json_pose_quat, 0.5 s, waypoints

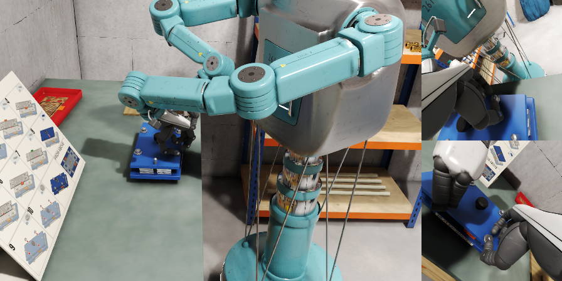R 390 -101 60, 0 0 -100, 92 -38 0, 8, tips 17 30 107, 18 64 108, 7 44 73. L 443 10 61, 0 0 -100, 98 21 0, 8, tips 17 -31 106, 18 -64 108, 6 -44 73. Base. Camera 799 901 635, -40 -78 -49, -90 43 5
{"right": {"position": [0.390, -0.101, 0.060], "rotation": [0.001, 0.831, 0.556, 0.000], "gripper": 0.008, "thumb": [0.017, 0.030, 0.107], "index": [0.018, 0.064, 0.108], "middle": [0.007, 0.044, 0.073]}, "left": {"position": [0.443, 0.010, 0.061], "rotation": [0.001, -0.628, -0.778, -0.001], "gripper": 0.008, "thumb": [0.017, -0.031, 0.106], "index": [0.018, -0.064, 0.108], "middle": [0.006, -0.044, 0.073]}, "base": [0.000, 0.000, 0.000]}

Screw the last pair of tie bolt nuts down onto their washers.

{"right": {"position": [0.393, -0.100, 0.063], "rotation": [-0.001, 0.408, 0.913, 0.000], "gripper": 0.009, "index": [0.017, 0.064, 0.108], "middle": [0.007, 0.044, 0.074]}, "left": {"position": [0.445, 0.011, 0.063], "rotation": [0.001, -0.290, -0.957, 0.002], "index": [0.018, -0.063, 0.107], "middle": [0.006, -0.043, 0.074]}}
